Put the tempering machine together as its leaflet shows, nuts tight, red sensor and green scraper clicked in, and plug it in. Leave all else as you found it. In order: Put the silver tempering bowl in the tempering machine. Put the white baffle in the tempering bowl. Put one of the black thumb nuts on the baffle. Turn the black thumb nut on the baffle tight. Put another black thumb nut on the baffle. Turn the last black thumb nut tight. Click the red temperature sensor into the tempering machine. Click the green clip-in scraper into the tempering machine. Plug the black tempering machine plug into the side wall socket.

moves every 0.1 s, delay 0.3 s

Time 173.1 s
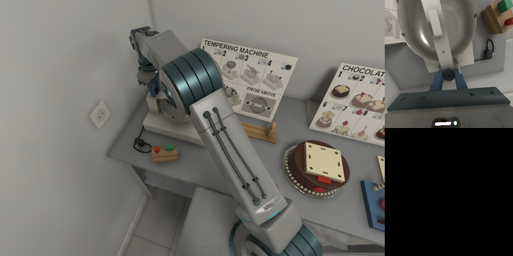C556 R462641389501600500449500414027e499559313

hold
R497498499500476501511
R497498499501453500500
R499499499501443500500
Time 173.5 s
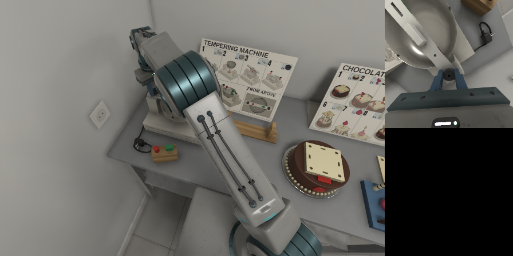C556 R461641389501600500425500433027e498559312

R501501500500443500500
R501501500500444500500
R502500501500444500500
R502499500500443500500
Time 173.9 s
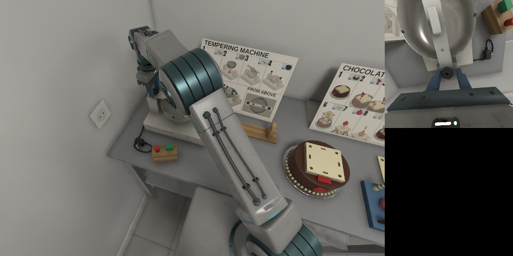C556 R461641389500600500471500404038e501558314

R501500500500443500500
R500500500500444500500
R500500500500444499500
R500500499500443500500
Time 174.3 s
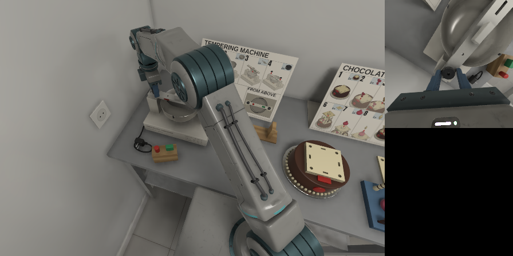C556 R461641389500600500551500414038e506558317

R500500499500443500500
R501500500501444500500
R500500500501444500500
R500500500500444500500e513504509
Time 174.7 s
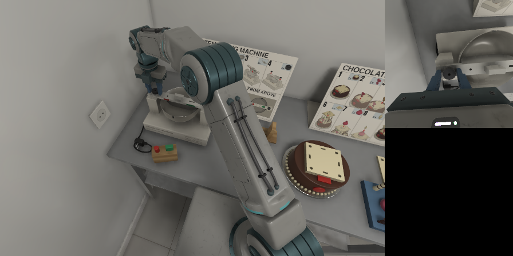C556 R461641389500600500598500481038e510558320

R501500500500444499500
R501500501500444499500
R500500500500443500500
R500500500500443500500
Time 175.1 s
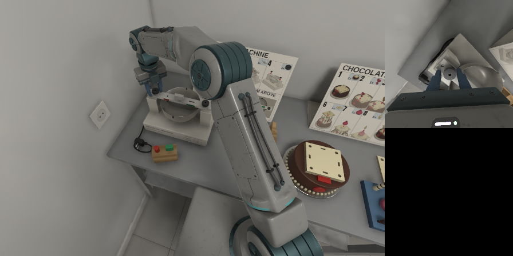C556 R461641389500600500580500560038e515559323

R501500500500444500500
R500500499500444500500
R500500499500443500500
R501500500501443500500
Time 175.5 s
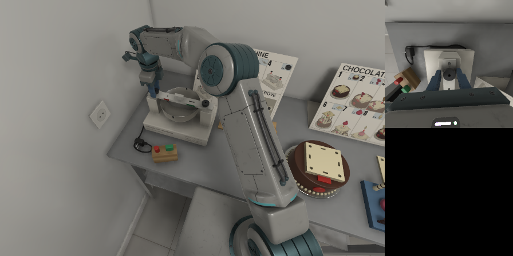C556 R461641389500600500509500600038e519561326

R500500500500444500500
R500500500500444500500
R500500500500444500500
R501500500500443500500
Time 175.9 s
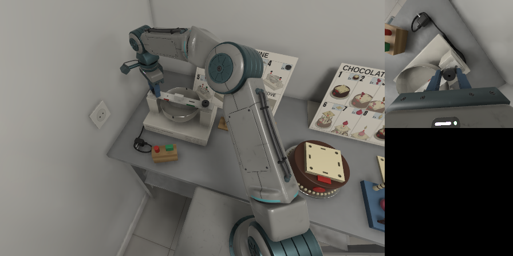C556 R461641389500600500432500573038e523563329

R500500500500447500500e509509507
R500500500500467500500
R500500500500492500462
R500500500500521500500
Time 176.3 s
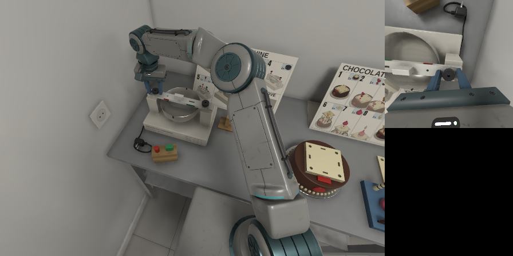C556 R461641389500600500400500499038e525566332

R500500500500544500500
R500500499500555500500
R500500499500557500500
R500500499500557500500
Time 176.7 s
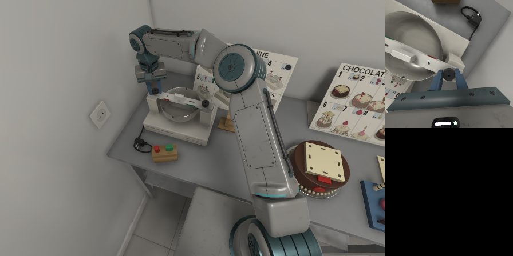C556 R461641389500600500401500483028e526567333

R500499499500557500500
R500499499500556500500
R500499499501556500500
R500499499501557500500
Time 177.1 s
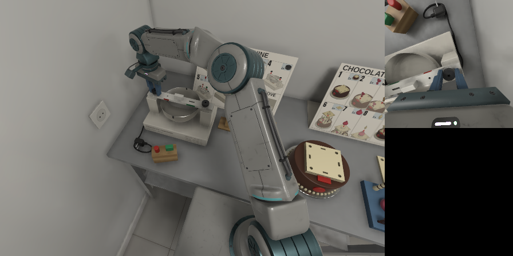C556 R461641389500600500421501561028e523564330

R500499499500557501500
R500499499500556501500
R500499499500556500500e493496494
R500499498500557500500
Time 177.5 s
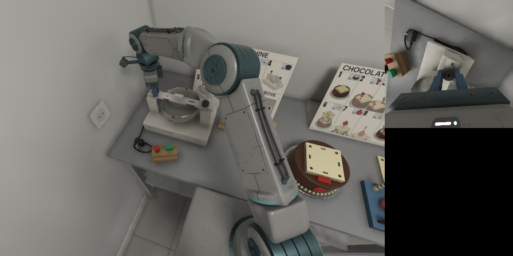C556 R461641389501600500492500600028e519561327

R499499498500557500500
R499499498500556500500
R499499498500556500500
R499499498500557500500
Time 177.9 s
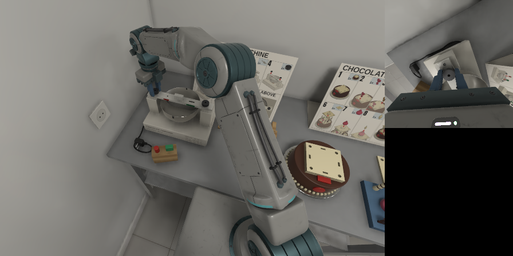C556 R461642389500600500568500573028e516560324

R499499498500557501500
R499499498500556501500
R498499498499556501500
R498499498499557501500
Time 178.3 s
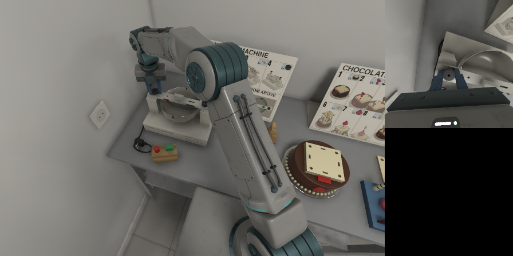C556 R461642389500600500600500498028e511558321

R498499498500557501500
R498499498500556501500
R498499498500556501500
R498499498500556501500
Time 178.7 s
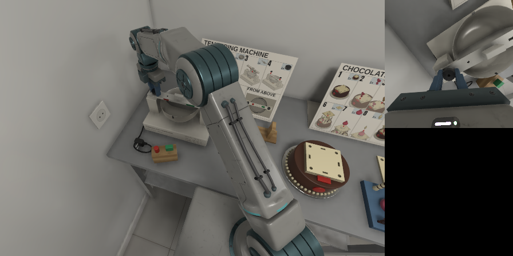C556 R461642390501600500565500424028e506558318

R497499498500556501500
R497499498500557501500
R497499498500553501500
R497499499500533500500
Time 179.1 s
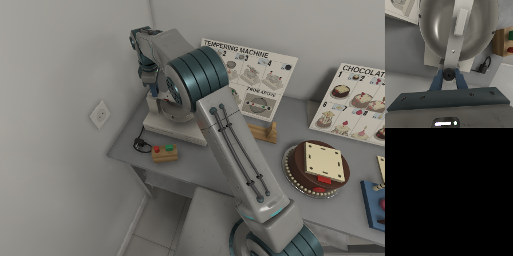C556 R461642389500600500488500401028e502558315

R497499499500512500500
hold
hold
R497499499500499501510
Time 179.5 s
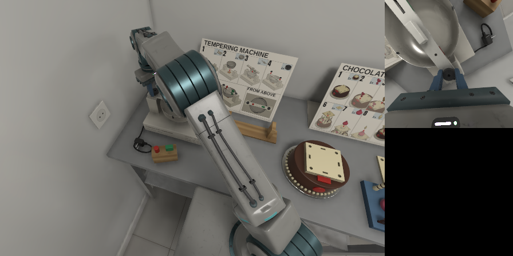C556 R461642389500600500427500432028e498559313

hold
R499499499
hold
R501500500500496500500
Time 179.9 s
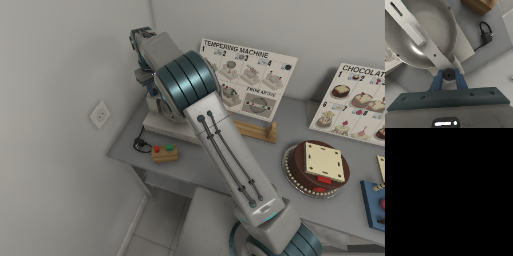C556 R461642389500600500425500433038e498559313

R501500500500479500500
R501500500500459500500
R501500500501449500500
R501500500501447500500
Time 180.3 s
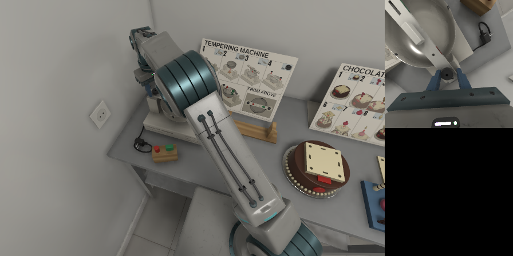C556 R461641389500600500427500431038e498559313

R500499500500447499500
R500499500500447499500
R500500500500447500500
R500500500500447500500
